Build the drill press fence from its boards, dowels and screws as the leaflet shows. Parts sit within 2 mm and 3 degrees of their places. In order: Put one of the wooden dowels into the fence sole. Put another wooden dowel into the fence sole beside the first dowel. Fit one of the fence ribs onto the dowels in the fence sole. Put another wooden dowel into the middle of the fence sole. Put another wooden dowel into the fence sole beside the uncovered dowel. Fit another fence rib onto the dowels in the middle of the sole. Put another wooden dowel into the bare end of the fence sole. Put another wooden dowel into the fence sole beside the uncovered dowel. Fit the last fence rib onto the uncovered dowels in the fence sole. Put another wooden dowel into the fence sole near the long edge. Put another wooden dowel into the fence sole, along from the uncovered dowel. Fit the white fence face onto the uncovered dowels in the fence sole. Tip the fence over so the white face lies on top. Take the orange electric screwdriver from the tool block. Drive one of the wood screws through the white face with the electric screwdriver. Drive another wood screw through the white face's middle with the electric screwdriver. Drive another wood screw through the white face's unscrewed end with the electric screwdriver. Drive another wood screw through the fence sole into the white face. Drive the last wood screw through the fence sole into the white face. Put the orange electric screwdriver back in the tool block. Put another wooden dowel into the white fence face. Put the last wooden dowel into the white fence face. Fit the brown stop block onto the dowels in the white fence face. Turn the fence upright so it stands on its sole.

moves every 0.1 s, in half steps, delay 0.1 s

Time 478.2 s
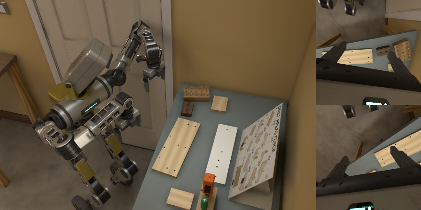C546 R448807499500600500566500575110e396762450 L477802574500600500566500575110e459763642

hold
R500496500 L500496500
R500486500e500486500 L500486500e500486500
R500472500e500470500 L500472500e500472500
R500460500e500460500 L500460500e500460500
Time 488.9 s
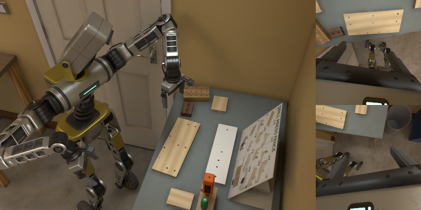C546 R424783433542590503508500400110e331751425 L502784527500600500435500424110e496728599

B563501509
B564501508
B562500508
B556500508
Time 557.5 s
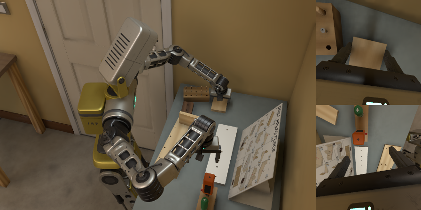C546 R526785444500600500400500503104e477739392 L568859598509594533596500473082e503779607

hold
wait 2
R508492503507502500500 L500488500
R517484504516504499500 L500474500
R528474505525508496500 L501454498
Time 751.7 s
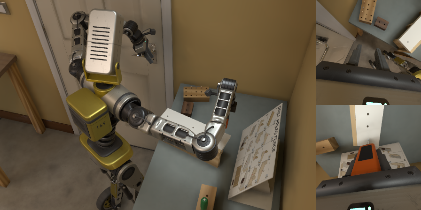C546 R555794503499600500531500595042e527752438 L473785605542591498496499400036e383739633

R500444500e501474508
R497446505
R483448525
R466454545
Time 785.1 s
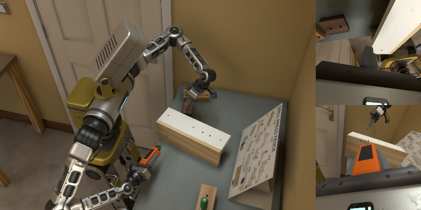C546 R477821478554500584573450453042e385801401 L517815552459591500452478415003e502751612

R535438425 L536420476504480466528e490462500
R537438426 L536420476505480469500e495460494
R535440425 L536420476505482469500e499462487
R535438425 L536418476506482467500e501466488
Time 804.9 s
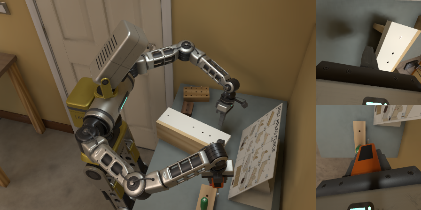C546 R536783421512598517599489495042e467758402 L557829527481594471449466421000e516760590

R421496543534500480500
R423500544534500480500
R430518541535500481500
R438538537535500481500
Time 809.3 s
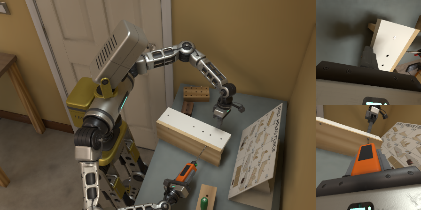C546 R515832464556498583571450451042e417813403 L554831522484595474448470420000e517760588

R512496525
hold
hold
hold
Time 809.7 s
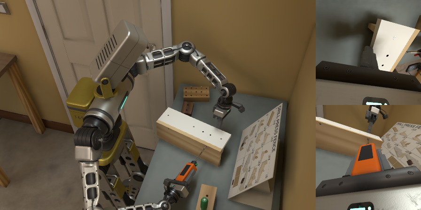C546 R516831464556498583571449451042e417813403 L554831522484595474448470420000e517760588

R511496522
R511496522
R511496522
hold
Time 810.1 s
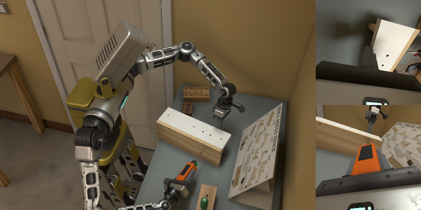C546 R516831464556499583571449451042e417813403 L554831522484595474448470420000e517760588

R511498522
hold
R511496522
hold
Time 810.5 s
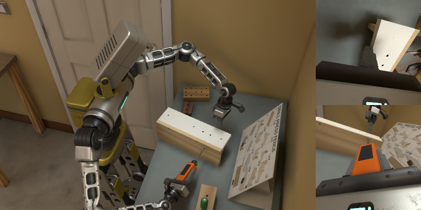C546 R516831465556498583571449451042e418813404 L554831522484595474448470420000e517760588

hold
hold
R511498522
hold
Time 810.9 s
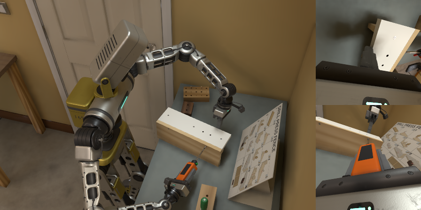C546 R516831465556499583571449451042e418813404 L554831522484595474448470420000e517760588

hold
hold
hold
R510496521
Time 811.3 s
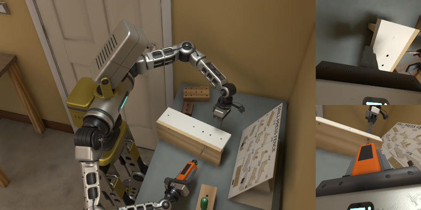C546 R516832465556498583571449451042e418814404 L554831522484595474448470420000e517760588

hold
R511496520
hold
R511498520
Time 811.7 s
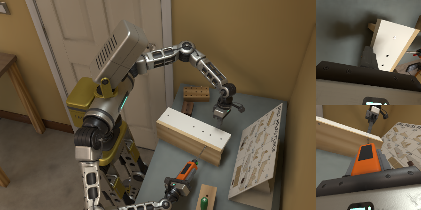C546 R517831465556499583571449452042e418813404 L554831522484595474448470420000e517760588

hold
hold
R510496521
hold
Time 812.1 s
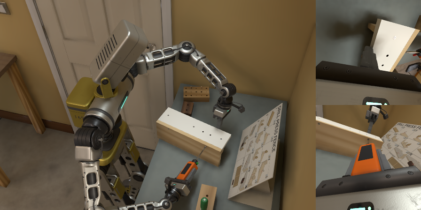C546 R517831466556498583571449452042e418814404 L554831522484595474448470420000e517760588

hold
hold
R511498520
hold
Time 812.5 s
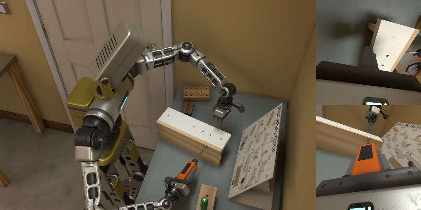C546 R517831466556499583571449452042e418814404 L554831522484595474448470420000e517760588

hold
R510496521
hold
hold
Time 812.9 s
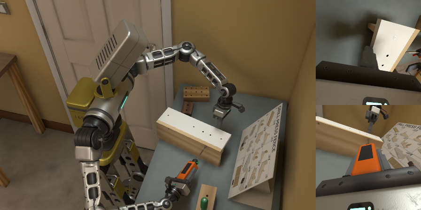C546 R517831466556499583571449452042e419814404 L554831522484595474448470420000e517760588

hold
R511498520
hold
hold
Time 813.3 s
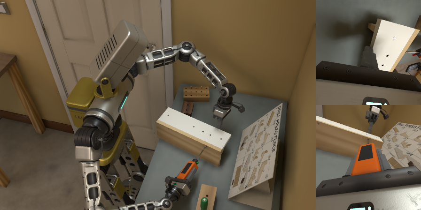C546 R517831466555499583571449452042e419814404 L554831522484595474448470420000e517760588

hold
hold
L480500469
R511496522 L475502463
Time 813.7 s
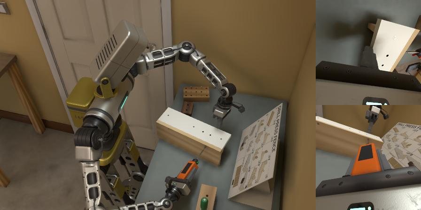C546 R517831466555499583571449452042e419814404 L554831522484595474448469420000e517760588

R512496525 L470502455
R513496526 L469502454
hold
hold
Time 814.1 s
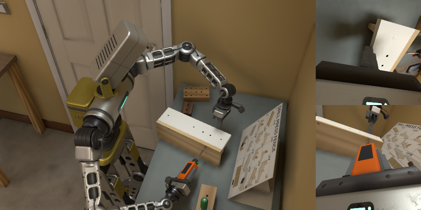C546 R517831466555499583571448452042e419814404 L554831521485596475448471420000e517759588

hold
R514498529
hold
R514496529
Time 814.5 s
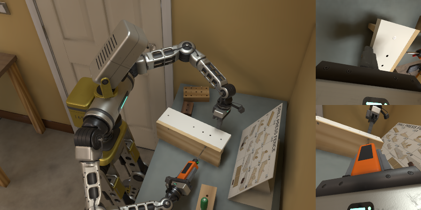C546 R517831466555498583571448452042e419814404 L554831521485596475448471420000e517759588

hold
R514496529
hold
hold
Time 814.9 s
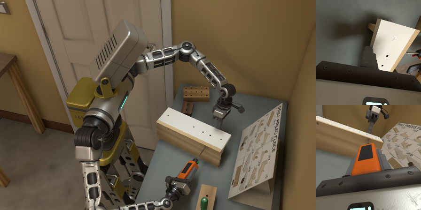C546 R518831467555499583571448452042e419814404 L554831521485596475448471420000e517759588

R514496529
hold
hold
R514496529
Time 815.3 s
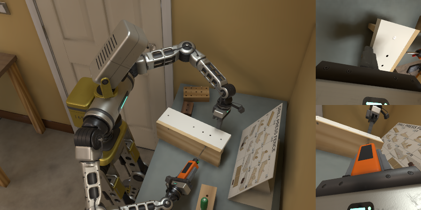C546 R518831467555499583571448452042e419814405 L554831521485596475448471420000e517759588

hold
hold
R515496528
hold
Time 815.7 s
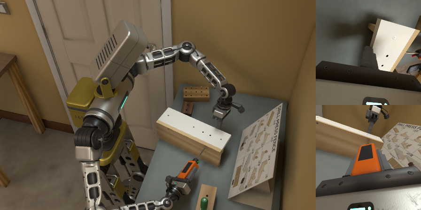C546 R518831467555499583571448452042e419814405 L554831521485596475448471420000e517759588

R514496529
hold
L470502459
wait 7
R515496530 L471502461
R517496531
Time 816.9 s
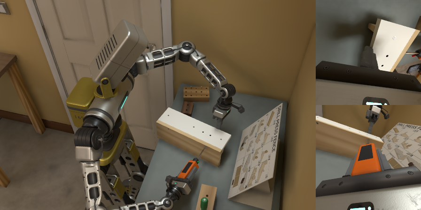C546 R518831467555499583571448452042e420814405 L554831521485596475448471420000e517759588

hold
R516496533 L471500461
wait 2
R512496525 L479500471
R507496517 L485500482
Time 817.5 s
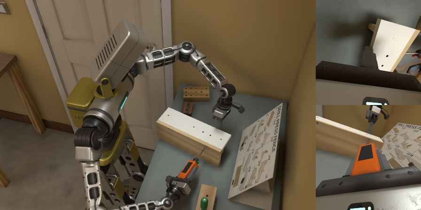C546 R518831467555498583571448452042e420814405 L554831521485596475447471420000e517759588

R500496510 L493500495
R496496499 L504498508
R485498482e488488486 L513490524
R476498468 L522482535
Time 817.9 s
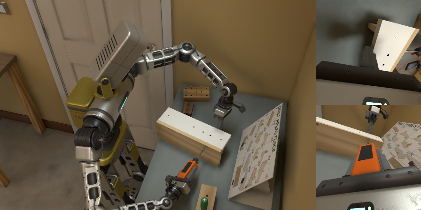C546 R517831467556499583571450451042e419814404 L555831523482594472447467422000e517760589

R481498475 L514486525
R492498490
hold
hold
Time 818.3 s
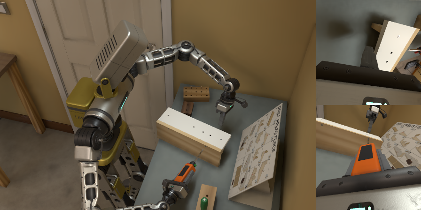C546 R514831463556499583571450451042e416812402 L557829527481594471447466422000e516760590

R505492496494502505500 L491484506499504494500
R510484492488502511500 L479464512499510487500e482468536
R515472486479502517500 L467440523498514479500
R519466484474502523500 L458426529496518475516
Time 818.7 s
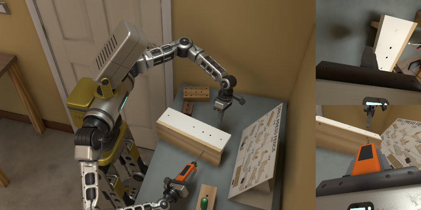C546 R516829462556507582574451454042e417809399 L554824529486595471441469425000e514757594

R521462480470504525500 L452418530495520472500
R520462478471506524500 L453418528496522471516
R519462477471506524500 L453416528496522471500
R519460477473504525500 L451416529495522472500
